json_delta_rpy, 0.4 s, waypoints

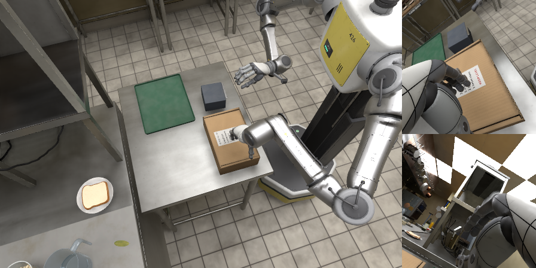R 440 -111 199, 84 25 -47, 47 8 88, 42, tips 14 21 134, 24 80 136, 6 80 135, -12 81 131. L 499 193 182, -5 19 -98, -26 95 20, 99, tips 9 6 134, 25 -109 135, 6 -108 136, -11 -109 132. Base. Camera 717 644 1190, -4 -47 -88, -98 17 -5

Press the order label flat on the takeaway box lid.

{"right": {"position": {"x": 0.5, "y": 1.2, "z": -0.1}, "rotation": {"roll": -0.1, "pitch": -0.1, "yaw": -0.2}, "thumb": {"thumb_x": 0.3, "thumb_y": 0.2, "thumb_z": 0.0}, "index": {"index_x": 0.0, "index_y": 0.1, "index_z": 0.0}, "middle": {"middle_x": 0.0, "middle_y": 0.1, "middle_z": 0.0}, "ring": {"ring_x": 0.0, "ring_y": 0.3, "ring_z": 0.0}}, "left": {"position": {"x": 26.4, "y": 47.4, "z": 34.7}, "rotation": {"roll": 0.1, "pitch": 0.2, "yaw": 0.1}, "thumb": {"thumb_x": 0.0, "thumb_y": 0.3, "thumb_z": 0.3}, "index": {"index_x": -0.7, "index_y": 0.7, "index_z": 0.7}, "middle": {"middle_x": 0.6, "middle_y": 0.6, "middle_z": -0.3}, "ring": {"ring_x": 0.0, "ring_y": -0.1, "ring_z": 0.0}}, "base": {"forward": 0.1, "left": 0.0, "turn_left": 0.0}}
